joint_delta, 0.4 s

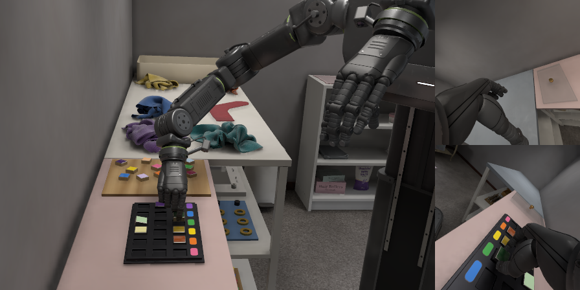R joints -2 62 -24 99 85 -44 -51, 400 -318 35, 0 0 -100, 58 82 0, 13, tips 13 21 105, 13 55 106, 5 38 52, -8 36 47, -18 35 43. L joints 133 40 -126 129 73 -63 91, 465 122 360, 0 0 -100, -100 0 0, 81, tips 13 10 103, 18 -89 104, 3 -90 105, -11 -90 102, -24 -88 86. Torso joints 798. Base. Camera 967 425 519, -64 -70 -32, -75 66 5

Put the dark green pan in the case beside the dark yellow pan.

R501491496490498503491487t501510497i501489497m500500501r500500500l500499501 B500500500
